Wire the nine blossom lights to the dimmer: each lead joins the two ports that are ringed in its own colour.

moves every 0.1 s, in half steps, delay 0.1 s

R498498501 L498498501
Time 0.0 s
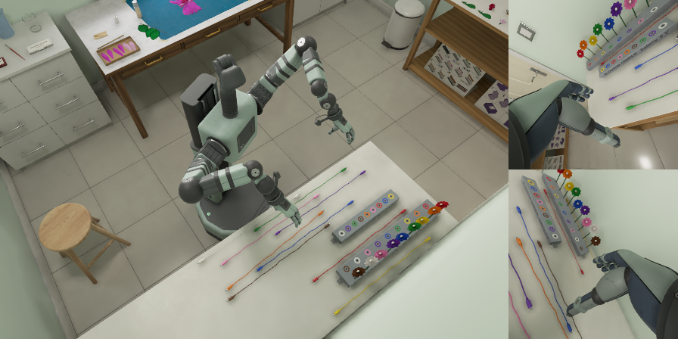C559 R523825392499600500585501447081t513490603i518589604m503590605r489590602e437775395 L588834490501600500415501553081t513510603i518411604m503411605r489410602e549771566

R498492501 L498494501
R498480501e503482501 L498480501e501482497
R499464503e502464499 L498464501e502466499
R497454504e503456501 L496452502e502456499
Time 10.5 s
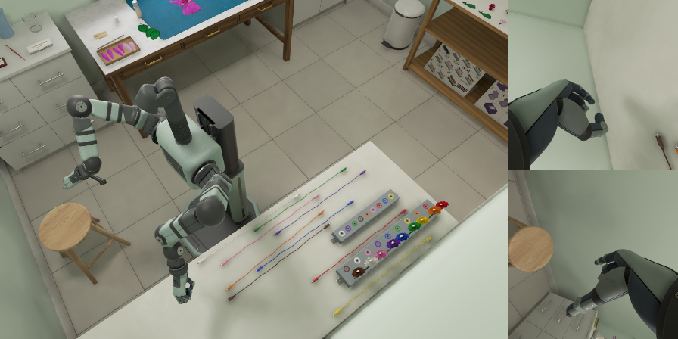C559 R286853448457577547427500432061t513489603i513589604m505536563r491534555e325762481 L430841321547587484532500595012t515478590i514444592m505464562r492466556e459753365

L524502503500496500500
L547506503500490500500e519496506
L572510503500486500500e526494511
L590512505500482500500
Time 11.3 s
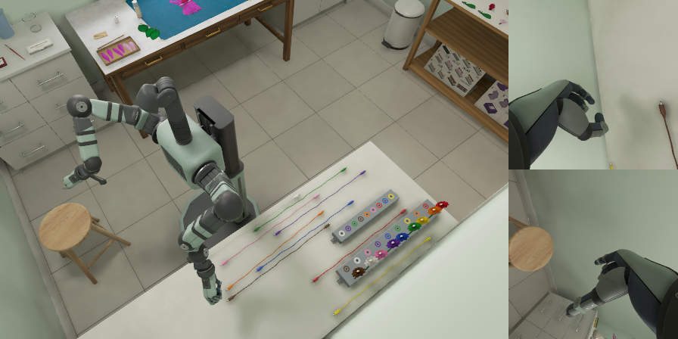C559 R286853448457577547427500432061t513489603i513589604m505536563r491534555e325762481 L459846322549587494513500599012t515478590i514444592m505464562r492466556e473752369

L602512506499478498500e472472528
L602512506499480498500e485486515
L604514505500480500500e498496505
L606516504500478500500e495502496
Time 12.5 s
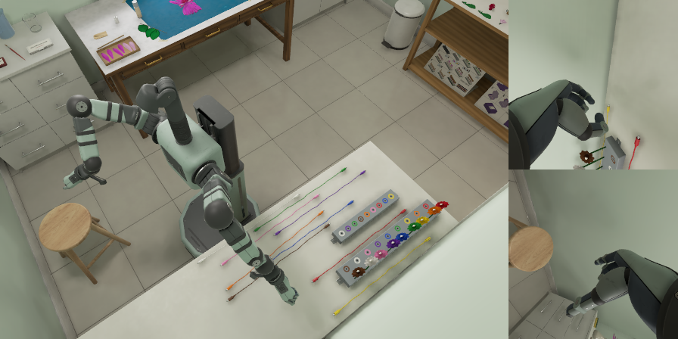C559 R286853448457577547427500432061t513489603i513589604m505536563r491534555e325762481 L528857324547586518465500594012t515478590i514444592m505464562r492466556e465755364

L603514507498480501500e543546475
L602514506497480499500e538552473
L599512505499480498500e544552480
L593510506500482500500e551546489
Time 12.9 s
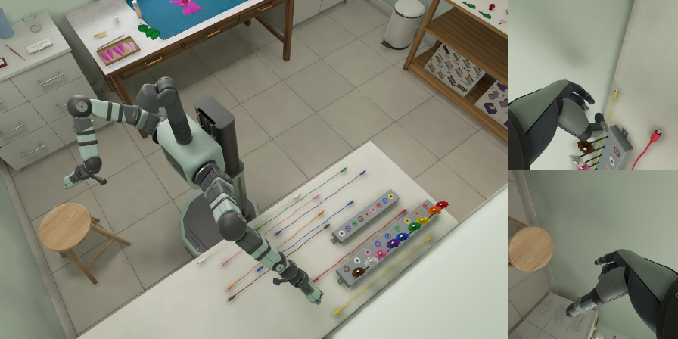C559 R286853448457577547427500432061t513489603i513589604m505536563r491534555e325762481 L551860325544587525451500587012t515478590i514444592m505464562r492466556e474765358

L577510505500484500500e546540497
L556508505499488498500
L529502503
hold
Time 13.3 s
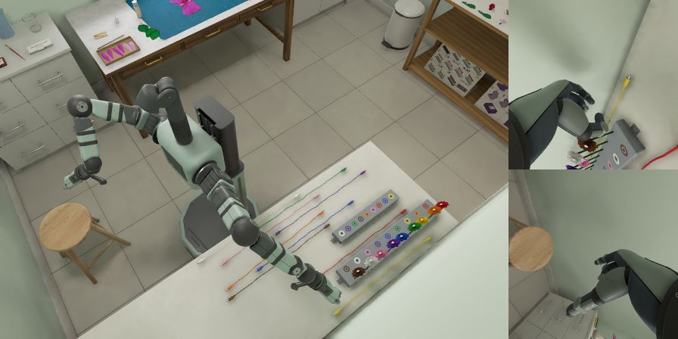C559 R286853448457577547427500432061t513489603i513589604m505536563r491534555e325762481 L566863326541587529442500581012t515478590i514444592m505464562r492466556e484774357

hold
L499498503500500500500
hold
L501502502
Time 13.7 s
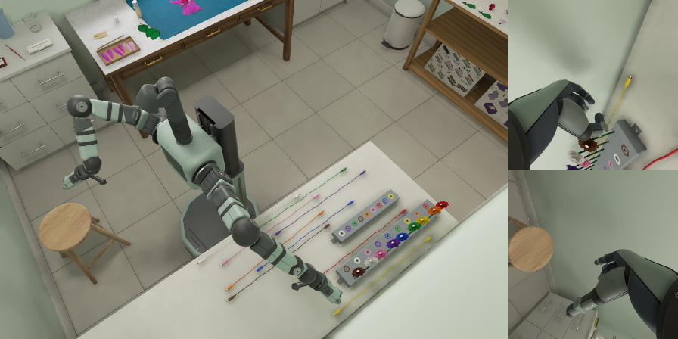C559 R286853448457577547427500432061t513489603i513589604m505536563r491534555e325762481 L566862326541587529442500581012t515478590i514444592m505464562r492466556e485775357

L505512493
L511526483500502500500
L520542469
L525556462500504500500
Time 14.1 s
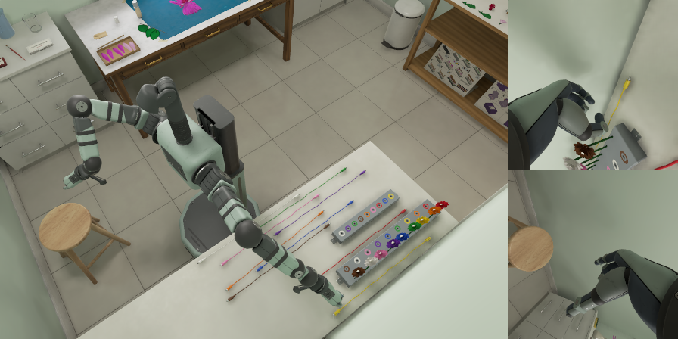C559 R286853448457577547427500432061t513489603i513589604m505536563r491534555e325762481 L568867323541586529442500582012t515478590i514444592m505464562r492466556e487778356

L527560466
L525556474
L521548484499502498500
L519542493
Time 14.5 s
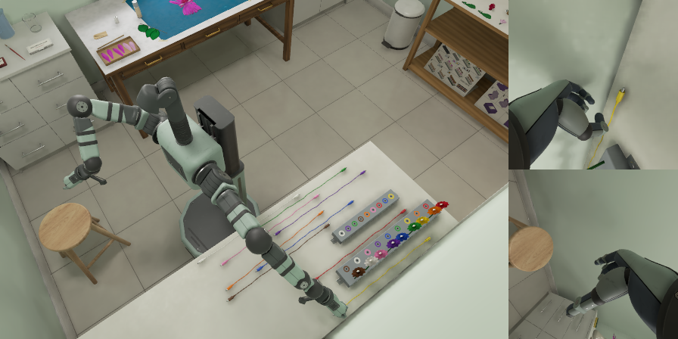C559 R286853448457577547427500432061t513489603i513589604m505536563r491534555e325762481 L573880315541586529444499583012t515478590i514444592m505464562r492466556e494793356

L515530499
L510520502
L505510502
hold
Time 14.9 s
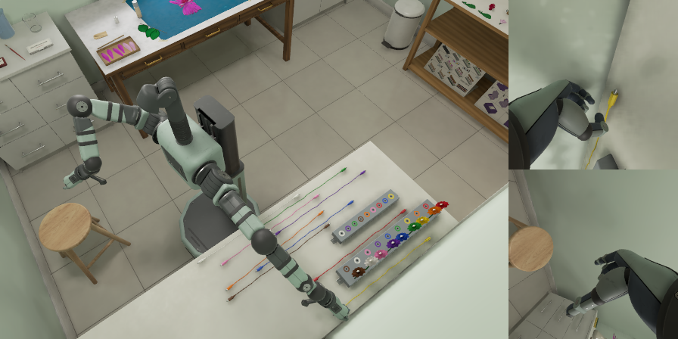C559 R286853448457577547427500432061t513489603i513589604m505536563r491534555e325762481 L576887314542586528444500583012t515478590i514444592m505464562r492466556e499801358

L499498503
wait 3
L499496503
hold
L500496504
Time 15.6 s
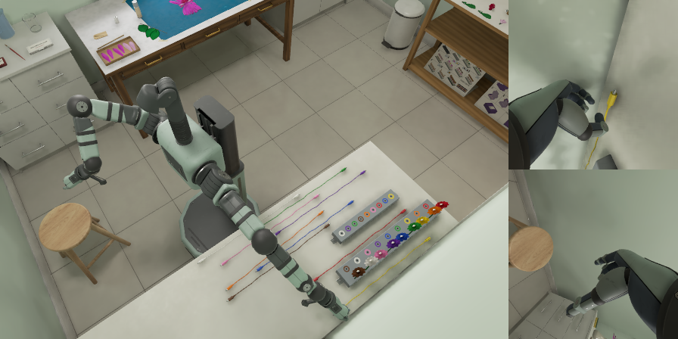C559 R286853448457577547427500432061t513489603i513589604m505536563r491534555e325762481 L576887314542586528444500583012t515478590i514444592m505464562r492466556e499802358

hold
hold
hold
L499510503
L499524503498498501500
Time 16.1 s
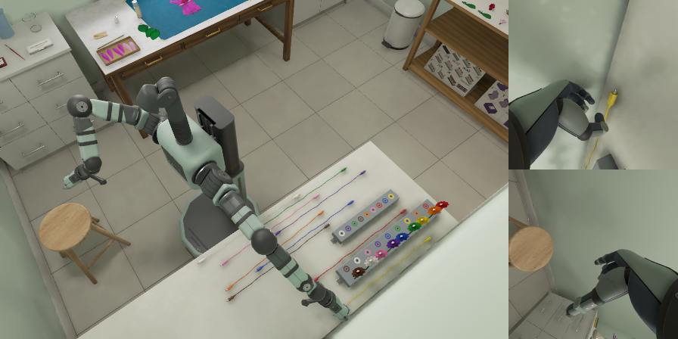C559 R286853448457577547427500432061t513489603i513589604m505536563r491534555e325762481 L576886314542586528444500583012t515478590i514444592m505464562r492466556e499801358

L501526502
L501524502
L501518502500500500500
L499512503
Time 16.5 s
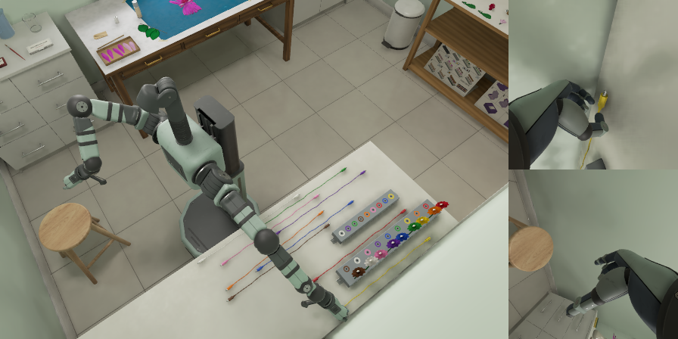C559 R286853448457577547427500432061t513489603i513589604m505536563r491534555e325762481 L576892314541587528443500582012t515478590i514444592m505464562r492466556e502806359

L500506504
L499500503
Li500499500
hold
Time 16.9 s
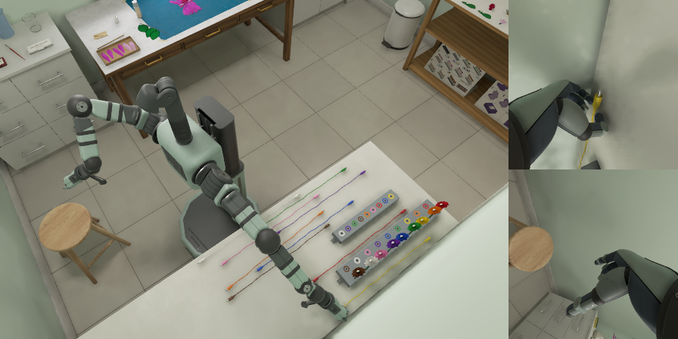C559 R286853448457577547427500432061t513489603i513589604m505536563r491534555e325762481 L576894314541587528443500582012t515478590i514444591m505464562r492466556e502808360

Lt500498500i500502500
Lt500495500i500505500
hold
Li500505500
Li500504500
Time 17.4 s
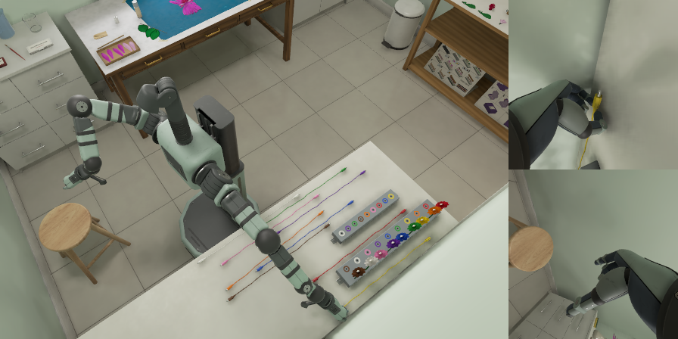C559 R286853448457577547427500432061t513489603i513589604m505536563r491534555e325762481 L576894314541587528443500582006t514474590i515447591m505464562r492466556e502808360

Lt500499500i500504500
Lt500498500i500504500
Lt500498500i500504500
Lt500497500i500504500
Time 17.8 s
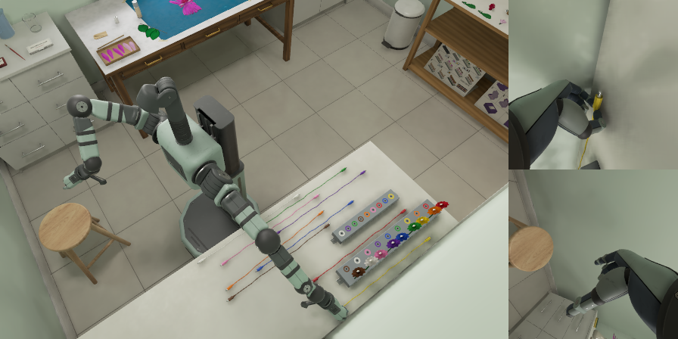C559 R286853448457577547427500432061t513489603i513589604m505536563r491534555e325762481 L576894314541587528443500582002t514472590i515452591m505464562r492466556e502808360

Lt500496500i500504500
Lt500496500i500502500
Lt500499499i500502499r500500499
Lt501496497i501504497m500500498r500500497
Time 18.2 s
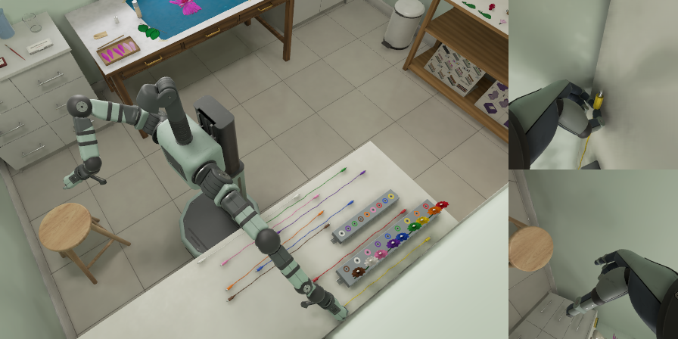C559 R286853448457577547427500432061t513489603i513589604m505536563r491534555e325762481 L576894314541587528443500582000t514470591i516454592m505464562r492466556e502808360

Lt501493496i501507496m500500497
Lr500500498
Lt501496498i501504498m500500497r500500498
Li501504499r500500498
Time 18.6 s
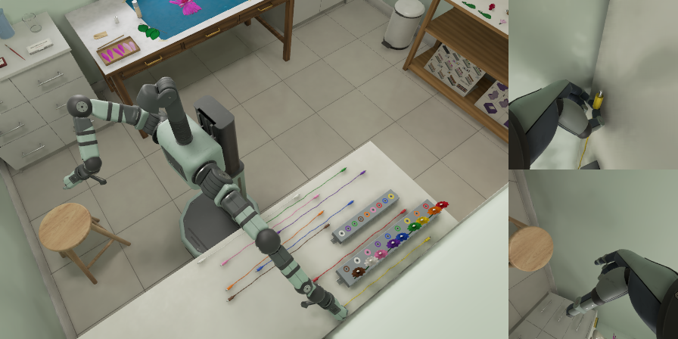C559 R286853448457577547427500432061t513489603i513589604m505536563r491534555e325762481 L576894314541587528443500582000t514469590i516455590m505464559r492466553e502808360

Lt501497499i501503499m500500497r500500498
Li500503499r500500498
Lt500496498i500504498m500500497r500500498
Lt500497499i500503499r500500498
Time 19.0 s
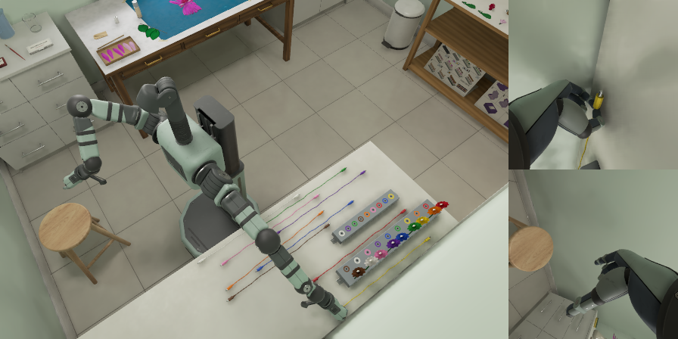C559 R286853448457577547427500432061t513489603i513589604m505536563r491534555e325762481 L576894314541587528443500582000t515469590i516455591m506464556r492466550e502808360

L496492502m500499498r500499498
L490484503t501496498i501504498
L476474506500502500500t501496498i501504498m500499499r500499499
L458468510500504500500t501497499i501503499r500499500
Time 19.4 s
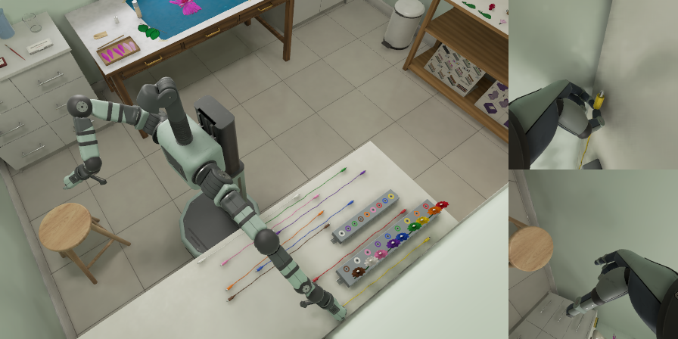C559 R286853448457577547427500432061t513489603i513589604m505536563r491534555e325762481 L574892314541587528444500583000t514469590i516455591m506463554r492465548e501806359

L435470514500504500500m500500501
L418476516500506500500e460434484
L406486515500508500500
L399494519500506500500
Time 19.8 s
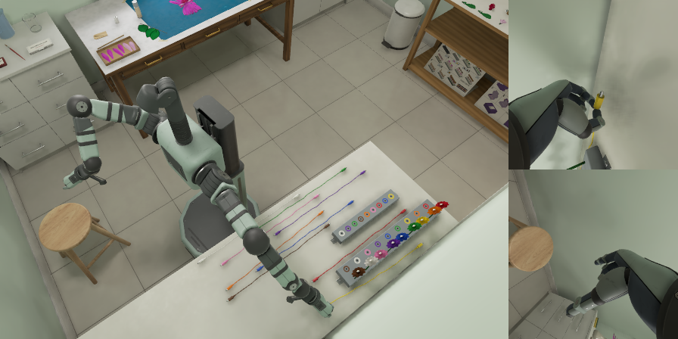C559 R286853448457577547427500432061t513489603i513589604m505536563r491534555e325762481 L559887317543587526447500585000t515470590i517455592m506463554r492464548e493792355

L395498519500506500500
L394500517500508500500
L395500519501508502500i500504498
L395498519501508502500
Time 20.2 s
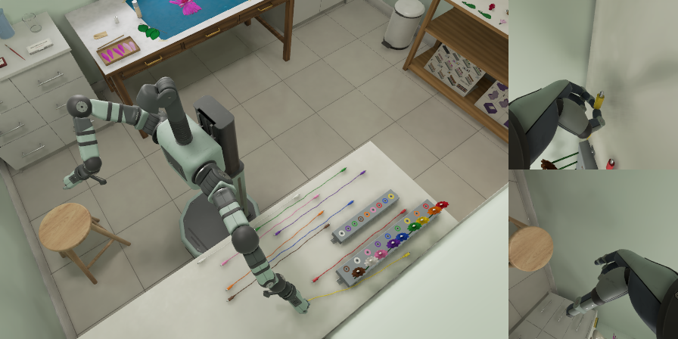C559 R286853448457577547427500432061t513489603i513589604m505536563r491534555e325762481 L536887320544587523452500588000t515470590i516455592m505463555r492464548e484782353

L395498519500508500500t500496498e473484496
L395500519502506499500e474492493
L394498517500506500500e470498491
L394498517500508500500
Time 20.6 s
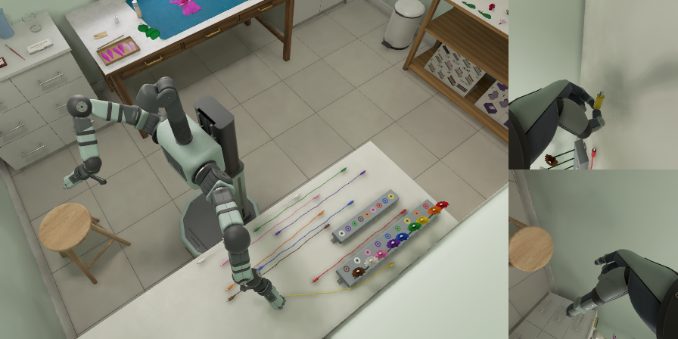C559 R286853448457577547427500432061t513489603i513589604m505536563r491534555e325762481 L512886324546586521458500591000t514470590i516455591m506463555r492464548e477778352

L395498519500508500500
L395498519501508502500
L394498517501508502500
L394500517500506500500
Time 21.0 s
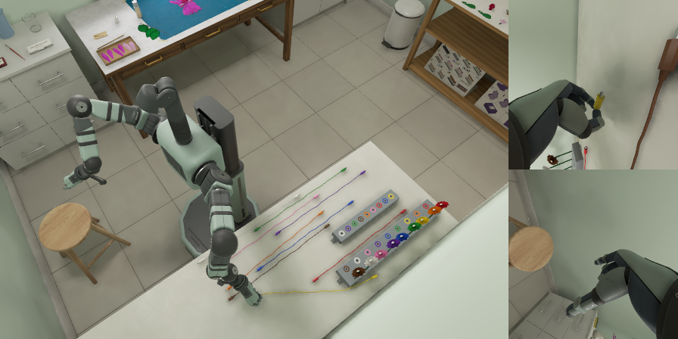C559 R286853448457577547427500432061t513489603i513589604m505536563r491534555e325762481 L488886327546587518464500593000t514470590i516455591m506463555r492464548e467779349

L395500519500506500500
L395498519500508500500
L394498517500508500500
L394498517500508500500
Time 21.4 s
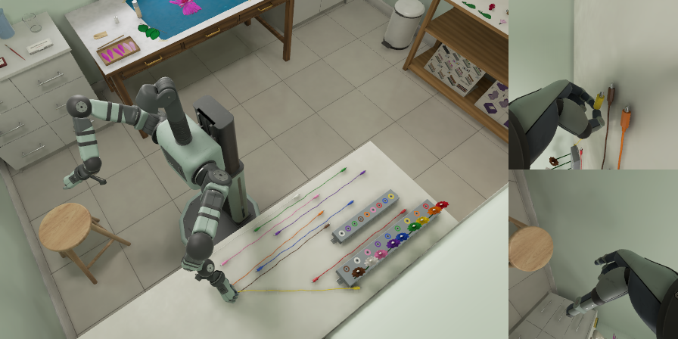C559 R286853448457577547427500432061t513489603i513589604m505536563r491534555e325762481 L465886331548587515469500595000t514470590i516455591m506463555r492464548e447781347

L394498517500508500500
L394498517501508502500
L396498516501508502500
L398500517500508500500
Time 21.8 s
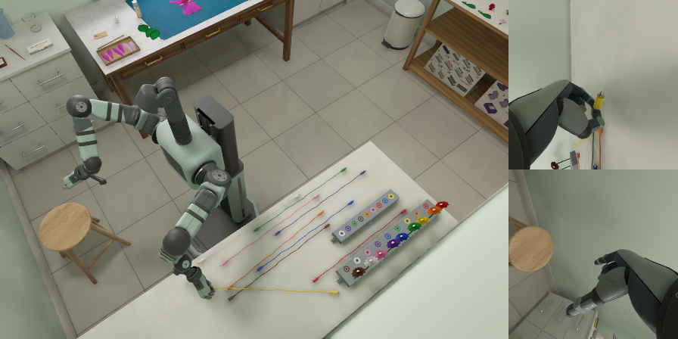C559 R286853448457577547427500432061t513489603i513589604m505536563r491534555e325762481 L441886334548587513475500597000t514470590i516455591m506463555r492464548e428782352

L406504515500508500500e427510538
L419508513500506500500e434510539
L438514510500504500500
L454518508501504502500
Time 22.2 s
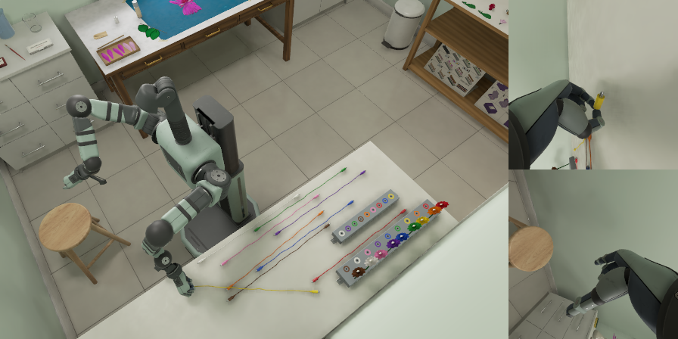C559 R286853448457577547427500432061t513489603i513589604m505536563r491534555e325762481 L421887337549586510480500598000t514470590i516455591m506463555r492464548e412784360

L463522506
L466522504498502501500
L473518505498502501500
L482512505500502500500
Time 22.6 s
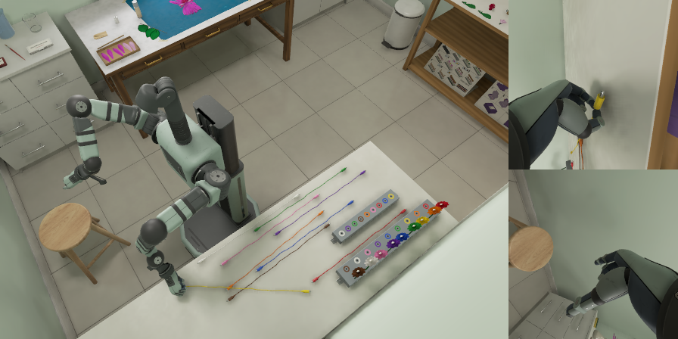C559 R286853448457577547427500432061t513489603i513589604m505536563r491534555e325762481 L412892338549587509482500598000t514470590i516455591m506463555r492464548e406789364

L492504502
L498500501
hold
hold
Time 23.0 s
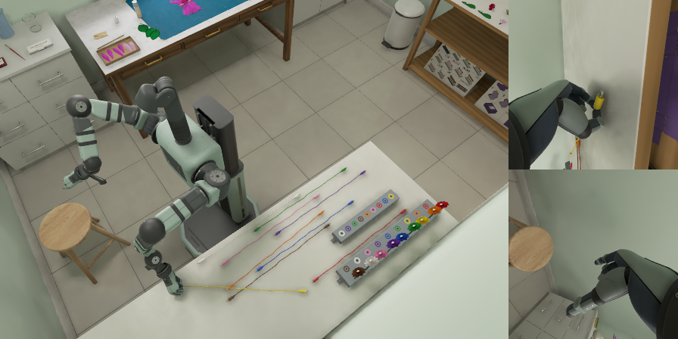C559 R286853448457577547427500432061t513489603i513589604m505536563r491534555e325762481 L410893339549587509483500598000t514470590i516455591m506463555r492464548e404791365

hold
hold
L504500500
hold
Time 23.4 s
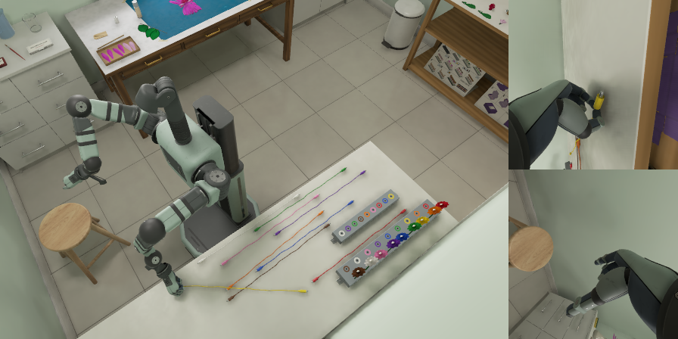C559 R286853448457577547427500432061t513489603i513589604m505536563r491534555e325762481 L410893339549587509483500598000t514470590i516455591m506463555r492464548e404791365

L504500500
hold
hold
hold
Lt501497499i500502499m500500501r500501501
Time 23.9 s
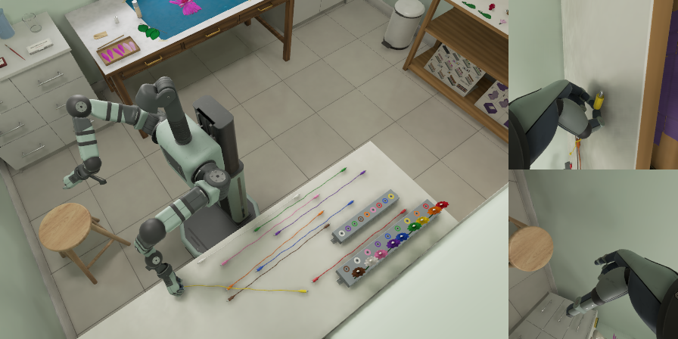C559 R286853448457577547427500432061t513489603i513589604m505536563r491534555e325762481 L411894338549587509483500598000t514470590i516455591m506463555r492464548e404791365

Lt500502500i499496500m500501503r500501504
Lt500507500i499490500m500500504r500501505
Lt500508501i499489500m500500506r500501505
Lt500506500i499492500r500501504
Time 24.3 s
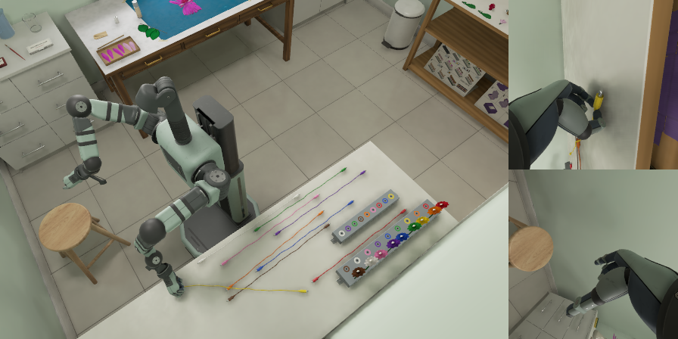C559 R286853448457577547427500432061t513489603i513589604m505536563r491534555e325762481 L411894338549587509483500598005t514474590i515449591m506463558r492466552e404791365

Lm500500503
hold
hold
hold
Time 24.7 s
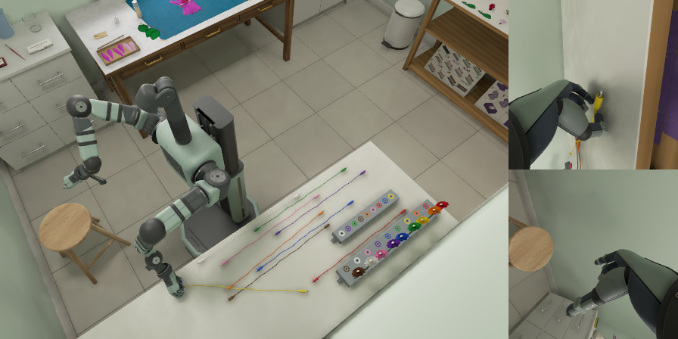C559 R286853448457577547427500432061t513489603i513589604m505536563r491534555e325762481 L411894338549587509483500598012t514478590i514443591m506463562r492466555e404791365

hold
hold
hold
L501496502
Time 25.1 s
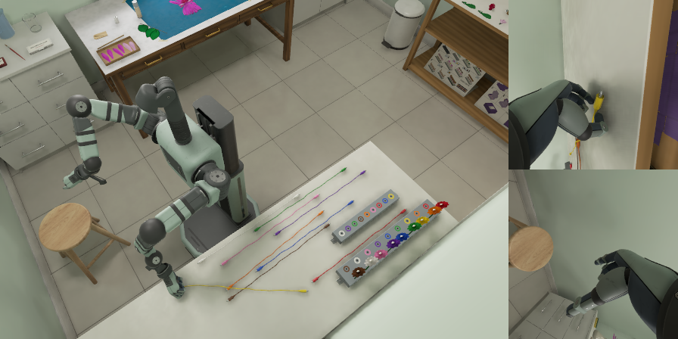C559 R286853448457577547427500432061t513489603i513589604m505536563r491534555e325762481 L411894338549587509483500598012t514478590i514443591m506463562r492466555e404791365

L501490502
L502482499
L502472499
L503458501
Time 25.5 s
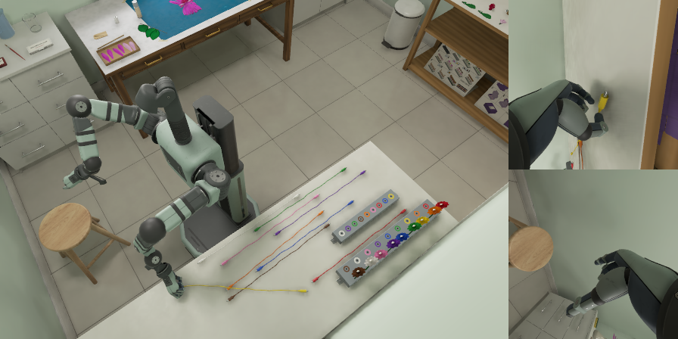C559 R286853448457577547427500432061t513489603i513589604m505536563r491534555e325762481 L410891338549587509482500598012t514478590i514443591m506463562r492466555e405790365

L503446501
L503442501e507448517
L501446502e503450523
L501462502
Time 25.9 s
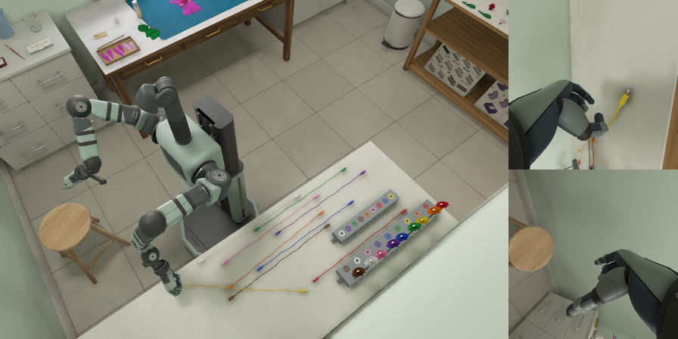C559 R286853448457577547427500432061t513489603i513589604m505536563r491534555e325762481 L411879338549587509483500598012t514478590i514443591m506463562r492466555e407780366

L503484501
hold
hold
hold
